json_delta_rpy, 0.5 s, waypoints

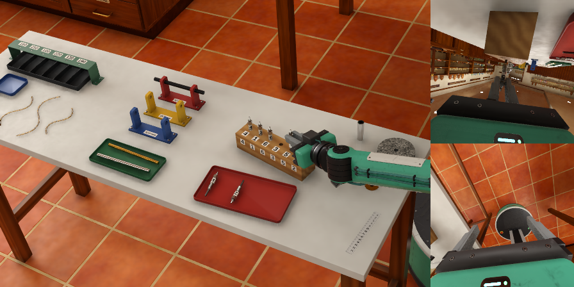R 492 97 267, 0 0 -100, 0 -100 0, 110. L 371 601 106, 92 -28 -27, 29 96 -1, 12. Camera -501 1694 1398, 54 -50 -68, -75 -65 -12

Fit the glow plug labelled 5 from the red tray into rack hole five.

{"right": {"position": {"x": -0.3, "y": -0.1, "z": 0.1}}, "left": {"position": {"x": 0.0, "y": -0.1, "z": -28.1}, "rotation": {"roll": 0.0, "pitch": 0.1, "yaw": 0.0}, "grip": 0.00}}
